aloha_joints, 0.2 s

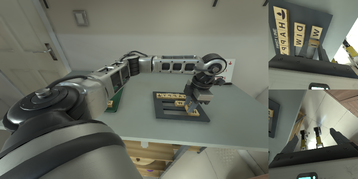R joints 104 36 -79 107 -73 104 -105, 387 -116 184, 0 0 -100, 0 -100 0, 110. L joints 86 33 -81 92 -94 97 15, 478 138 64, 0 1 -100, -68 -73 0, 33. Torso joints 341. Base. Head 52 37. Camera 94 68 388, 49 63 -61, 79 -62 0
[1.498, 0.581, -1.412, 1.604, -1.633, 1.694, 0.262, 0.30, 1.809, 0.620, -1.387, 1.874, -1.282, 1.814, -1.831, 1.00, 0.341, 0.000, 0.000, 0.000, 0.907, 0.651]

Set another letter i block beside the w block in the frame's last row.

[1.494, 0.578, -1.414, 1.602, -1.635, 1.690, 0.263, 0.18, 1.808, 0.620, -1.387, 1.874, -1.282, 1.814, -1.831, 1.00, 0.341, 0.000, 0.000, 0.000, 0.906, 0.651]
